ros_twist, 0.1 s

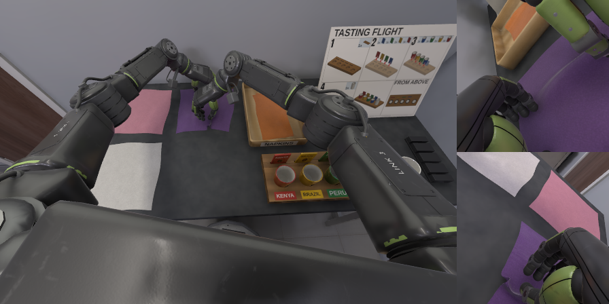R 503 167 43, 0 1 -100, -21 98 2, 9, tips 16 37 123, 21 61 124, 4 62 125, -13 62 122, -28 65 109. L 664 211 17, 23 1 -97, -21 98 -4, 53, tips 15 -13 125, 21 -81 125, 4 -81 125, -13 -81 121, -27 -83 109. Base. Head 10 60. Camera 91 14 539, 49 9 -87, 17 -98 0

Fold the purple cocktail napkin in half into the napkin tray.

right_twist: {linear: {x: 0.023, y: -0.074, z: 0.000}, angular: {x: 0.00, y: 0.00, z: 0.00}}
right_gripper: {position: 0.011}
right_thumb: {thumb_x: -0.006, thumb_y: -0.054, thumb_z: 0.025}
right_index: {index_x: 0.001, index_y: 0.025, index_z: 0.008}
right_middle: {middle_x: 0.000, middle_y: 0.011, middle_z: 0.006}
right_ring: {ring_x: 0.000, ring_y: 0.000, ring_z: 0.000}
right_little: {little_x: 0.000, little_y: 0.000, little_z: 0.000}
left_twist: {linear: {x: 0.000, y: 0.000, z: 0.000}, angular: {x: 0.00, y: 0.00, z: 0.00}}
left_gripper: {position: 0.052}
left_thumb: {thumb_x: 0.000, thumb_y: 0.000, thumb_z: 0.000}
left_index: {index_x: 0.000, index_y: 0.000, index_z: 0.000}
left_middle: {middle_x: 0.000, middle_y: 0.000, middle_z: 0.000}
left_ring: {ring_x: 0.000, ring_y: 0.000, ring_z: 0.000}
left_little: {little_x: 0.000, little_y: 0.000, little_z: 0.000}
cmd_vel: {linear: {x: 0.000, y: 0.000}, angular: {z: 0.00}}
head: {pan: 0.00, tilt: 0.00}
